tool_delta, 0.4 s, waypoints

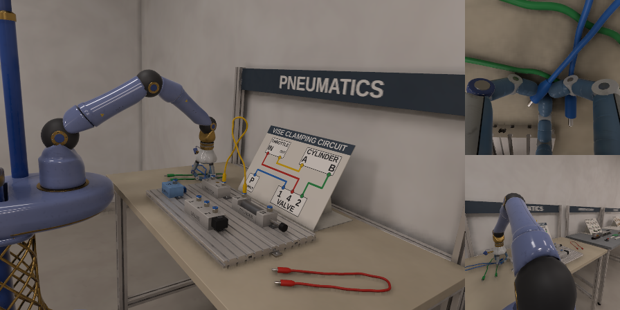R -93 463 1430, 0 100 5, 99 0 13, 12, tips 0 -16 131, 13 9 130, -7 8 129. Base. Camera 461, 1 23 97, 100 -6 0

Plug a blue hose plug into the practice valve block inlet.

R500500500501499500488t500508495i491493494m505493494
